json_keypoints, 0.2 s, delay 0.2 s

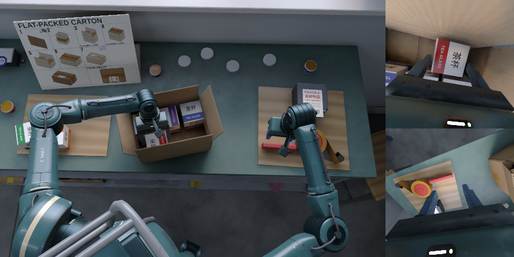R 544 -274 258, 1 1 -100, -24 97 1, 60. L 433 132 102, -30 -18 -94, -54 84 1, 86. Base. Camera 171 -113 1265, 28 11 -95, 35 -94 0
{"right": {"points": [542.5, -275.4, 378.3, 553.5, -312.8, 257.9, 534.5, -234.7, 258.8]}, "left": {"points": [468.2, 152.7, 214.2, 404.1, 176.1, 102.3, 461.2, 87.3, 100.8]}, "base": [0.0, 0.0, 0.000]}

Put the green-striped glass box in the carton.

{"right": {"points": [542.5, -275.6, 378.4, 553.5, -313.0, 258.0, 534.6, -234.9, 258.9]}, "left": {"points": [476.3, 157.5, 305.4, 412.1, 180.9, 193.5, 469.2, 92.1, 192.0]}}
